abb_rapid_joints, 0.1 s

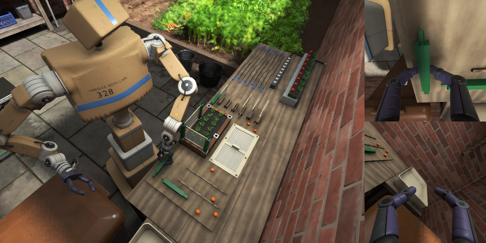R joints -21 62 -49 114 55 10 79, 363 -344 234, 97 25 0, 16 -60 78, 38, tips 0 -28 146, 0 27 147. L joints 74 4 -119 73 -42 -6 -6, 386 44 39, 7 -25 -97, 96 27 1, 14, tips 0 15 144, 0 -16 145. Torso joints 646. Base. Camera 801 -218 1073, -45 42 -79, 64 77 4
T_ROB_R: MoveAbsJ [-20.9,62.0,-48.9,113.6,54.6,10.0,79.3], vmax, fine, tool0;
T_ROB_R: g_MoveTo 37.9;
T_ROB_R: Set_thumb [0.0,-27.7,145.8];
T_ROB_R: Set_index [0.0,26.7,146.5];
T_ROB_L: MoveAbsJ [74.1,3.9,-119.0,72.5,-41.7,-5.9,-5.6], vmax, fine, tool0;
T_ROB_L: g_MoveTo 14.4;
T_ROB_L: Set_thumb [0.0,14.8,144.4];
T_ROB_L: Set_index [0.0,-16.2,145.3];
Set_torso [645.9];
Set_base [0.0,0.0,0.0];

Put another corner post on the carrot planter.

T_ROB_R: MoveAbsJ [-20.9,61.8,-49.0,113.4,54.6,10.2,79.3], vmax, fine, tool0;
T_ROB_R: g_MoveTo 38.4;
T_ROB_R: Set_thumb [0.0,-28.0,145.9];
T_ROB_R: Set_index [0.0,26.7,146.6];
T_ROB_L: MoveAbsJ [78.2,7.3,-118.9,82.3,-43.8,-8.2,-0.9], vmax, fine, tool0;
T_ROB_L: g_MoveTo 0.1;
T_ROB_L: Set_thumb [0.0,-0.2,137.4];
T_ROB_L: Set_index [0.0,8.8,133.3];
Set_torso [647.0];
Set_base [0.0,-0.2,0.0];
